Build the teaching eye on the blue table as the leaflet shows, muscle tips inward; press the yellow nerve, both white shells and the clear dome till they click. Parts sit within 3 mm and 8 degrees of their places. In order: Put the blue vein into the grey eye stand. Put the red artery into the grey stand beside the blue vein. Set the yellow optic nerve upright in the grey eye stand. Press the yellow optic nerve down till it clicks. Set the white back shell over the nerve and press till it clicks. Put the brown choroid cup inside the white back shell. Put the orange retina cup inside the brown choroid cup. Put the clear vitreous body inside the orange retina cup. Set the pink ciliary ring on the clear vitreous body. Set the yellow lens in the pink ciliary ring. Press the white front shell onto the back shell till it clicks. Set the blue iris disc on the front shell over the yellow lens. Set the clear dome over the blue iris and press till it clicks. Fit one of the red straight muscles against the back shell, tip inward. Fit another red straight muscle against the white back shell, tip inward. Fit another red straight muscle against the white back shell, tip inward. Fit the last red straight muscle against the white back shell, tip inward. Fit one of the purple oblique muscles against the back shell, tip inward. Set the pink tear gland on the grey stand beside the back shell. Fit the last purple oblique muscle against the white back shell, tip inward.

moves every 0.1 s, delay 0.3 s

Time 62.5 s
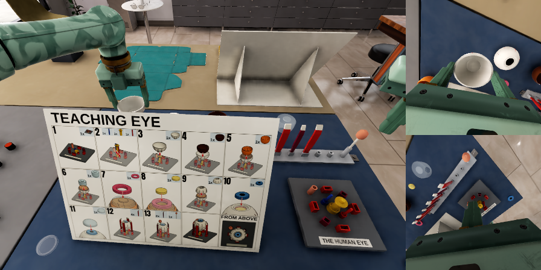C548 R593570310501600500580499440000e631530253 L449594362500600500600500509082e413532298

B500442499
B500444498
B500448498
B500454499
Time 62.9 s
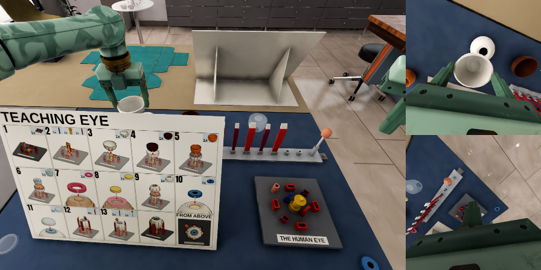C548 R593570311501600500580499440000e630530254 L449594362500600500600500509082e412532299

B499462499
B499471499
B500481499
B500491500
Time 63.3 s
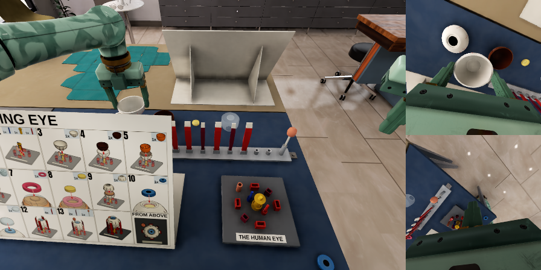C548 R592570311500600500580499440000e631530253 L448594362500600500600501509082e412532298

hold
hold
hold
hold
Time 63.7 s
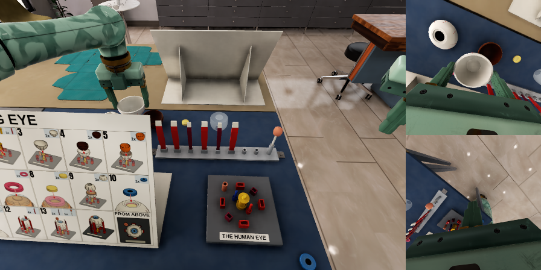C548 R592570310500600500580499440000e633530253 L448594362500600500600501509082e415532298

L503486497500501500500
L506472494500503500500
L516464485500507500500
L527465476500511500500
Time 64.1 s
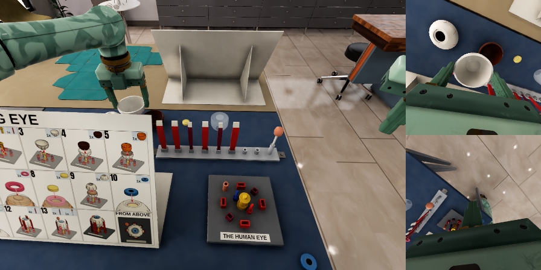C548 R593570310501600500580499440000e633530253 L449594362500600499600500509082e415532298

L534472470500514500500
L538480465499517499500
L540488463499518499500
L541493462499519500500
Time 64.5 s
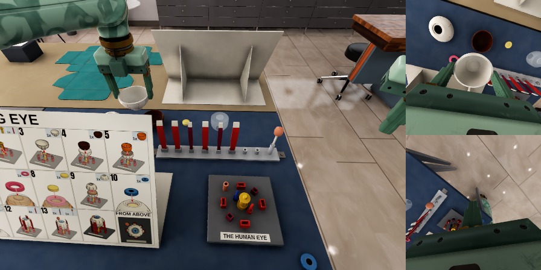C548 R593570311501600500580499440000e633530253 L457579355500600500600500497082e414524297

L543497462500521500500
L543500462500522499500
L542502462499522499500
L542504461499522500500
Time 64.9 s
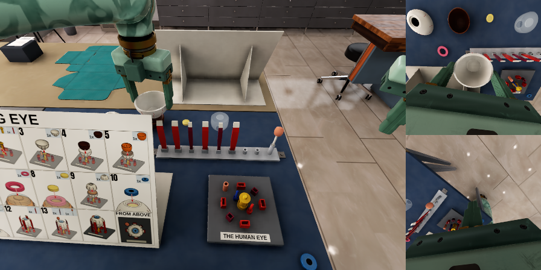C548 R593570311501600500580499440000e633530253 L474575339499600500595501470082e415519296

L543506462500522500500
L542507462500521499500
L541509463499520499500
L541511463499519499500
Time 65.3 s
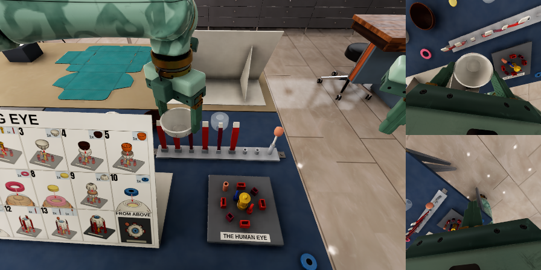C548 R593570310501600500580499440000e633530253 L492576323499600500581501441082e423518298

L541513463500518500500
L540514464500516499500
L537517465500513499500
L533519470500510499500
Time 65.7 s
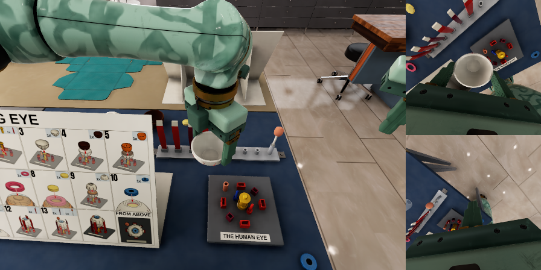C548 R593570310501600500580499440000e633530253 L510581307500600500560500420082e436520301

L522519480
L510516490
L503511497500500500500
L501506499
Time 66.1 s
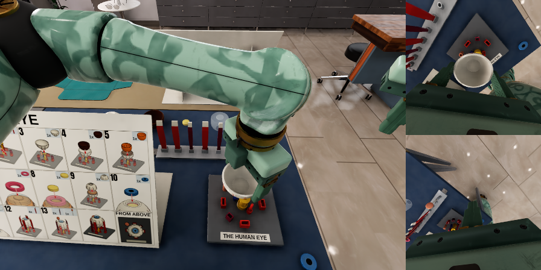C548 R593570311501600500580499440000e633530253 L524589293500600500545500410082e451524301

L500502499
hold
hold
hold
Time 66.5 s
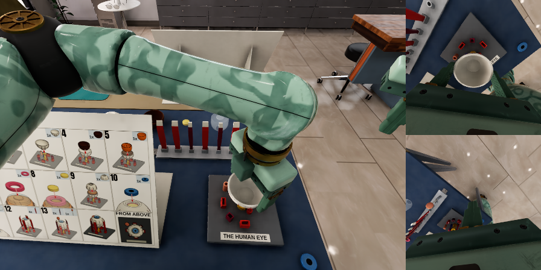C548 R593570310501600500580499440000e633530253 L526593292500600500545500410082e455528301

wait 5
L500500500
L501502502
L502503503
L502503503
L502503502
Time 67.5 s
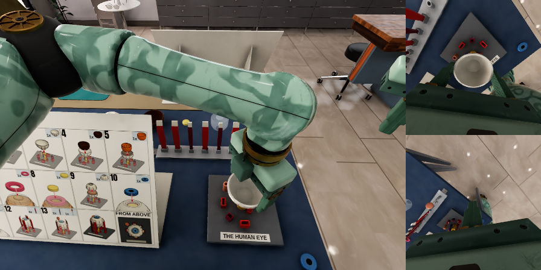C548 R593570311501600500580499440000e633530253 L526593292500600500545500411082e455528301

L502504501
L501505500
L500505500
L500505499
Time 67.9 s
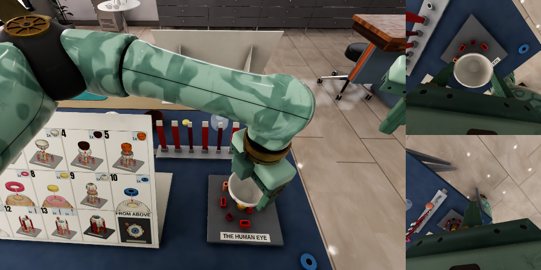C548 R593570311501600500580499440000e633530253 L527595293500600500545500410082e456529301

L500505499
L499506500
L499505500
L499499500
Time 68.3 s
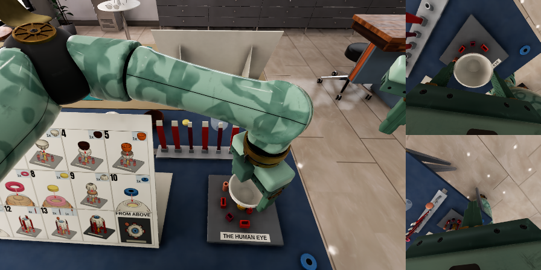C548 R593570311501600500580499440000e633530253 L527597293500600500545500411082e456531302

hold
hold
hold
hold
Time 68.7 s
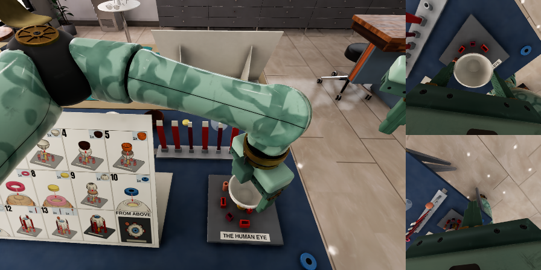C548 R593570311501600500580499440000e633530253 L527598294500600500545500410082e456531302

hold
L499501500
L499503500
L499505499
L499507499
L499509500
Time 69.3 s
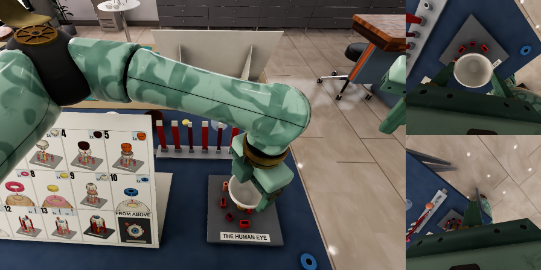C548 R593570311501600500580499440000e633530253 L527598293500600500545500411082e456531302

L499510500
L499511500
L499512500
L499512500
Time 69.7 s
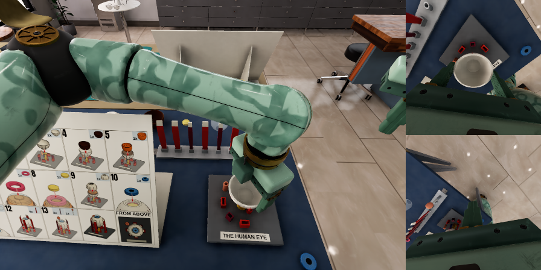C548 R593570311501600500580499440000e633530254 L527598294500600501545501410082e456531302

L499513500
L499514500
L499515500
L498516500
L500500501500500500500
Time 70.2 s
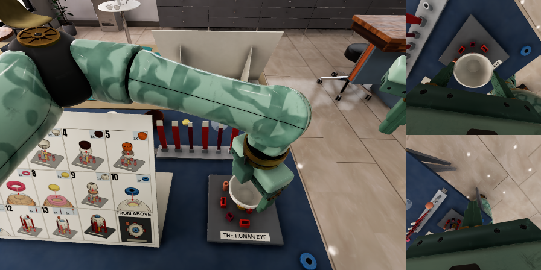C548 R593570311501600500580499440000e633530254 L528598294500600501545501411082e457532302

L499500500
L500500500
hold
hold
R500501500
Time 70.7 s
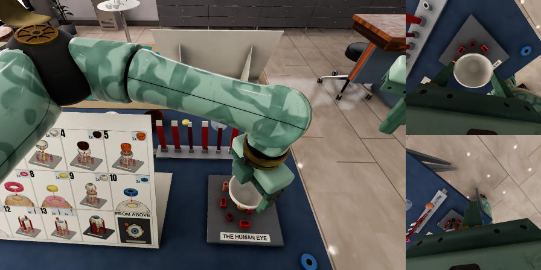C548 R593570310501600500580499440000e633530253 L527598293500600501545500411082e456531301

L499500500
L499499500
L499499500499500500500
hold
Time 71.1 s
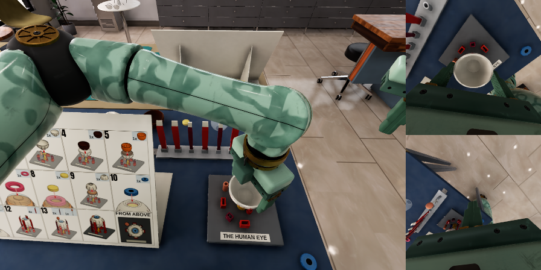C548 R593570310501600500580499440000e633530253 L527598293500600501545501411082e456531302

hold
L499499500500501500518
hold
hold
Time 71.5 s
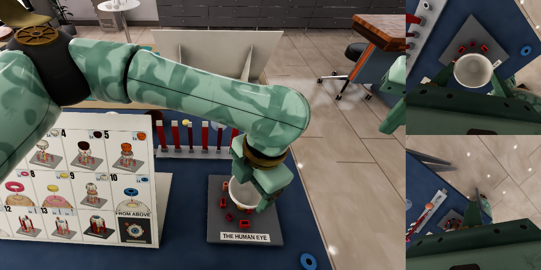C548 R593570310501600500580499440000e633530253 L527598293500600500545500411082e456531302

hold
L500498499
L500490499
L500482499
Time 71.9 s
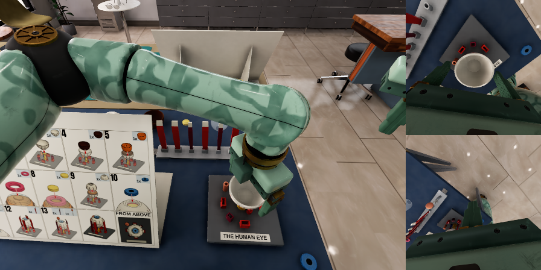C548 R593570310501600500580499440000e633530253 L527598294500600500544500410100e456531302

L500479499
L500482500
L500489500
hold
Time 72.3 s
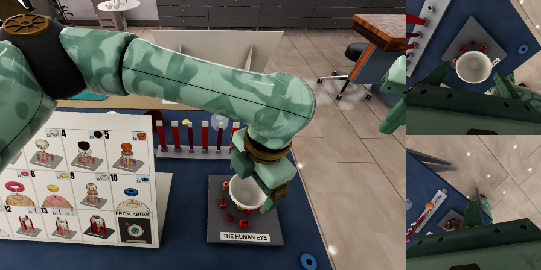C548 R593570310501600500580499440000e633530253 L527593293500600500544500410100e456529301

hold
hold
Le503489497
L499500499e506472492
Le509461486
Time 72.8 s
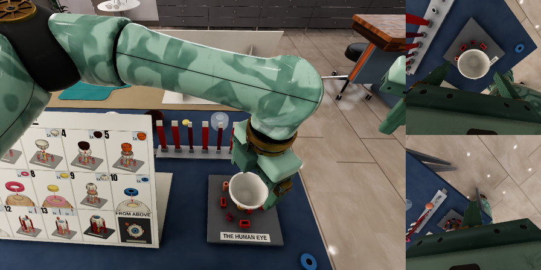C548 R593570310501600500580499440000e633530253 L527589293500600500544500410100e456525301

Re501500500 Le512458483
L499500500499500500500e517448475
L500498500e517456474
Le518467475
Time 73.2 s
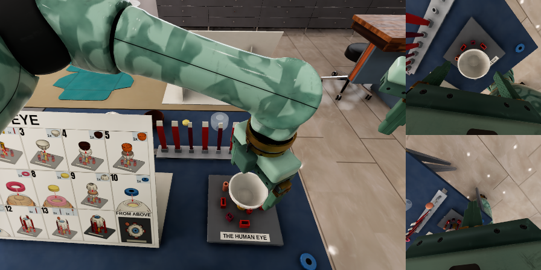C548 R593571311501600500580499440000e633530254 L527590294500600500544500410100e457518299

Le520470473
Le519476475
hold
hold
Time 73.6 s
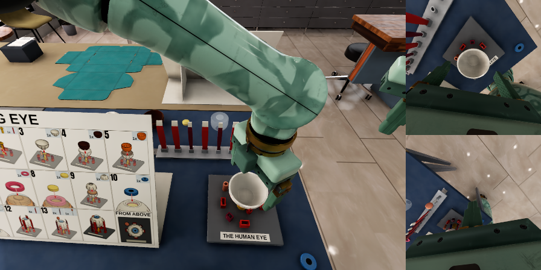C548 R593570310501600500580499440000e633530253 L527590293500600500544500410100e464499288

hold
L493490507500499500500e488500505
L486481515e474503513
L476480526500497500500e462509520
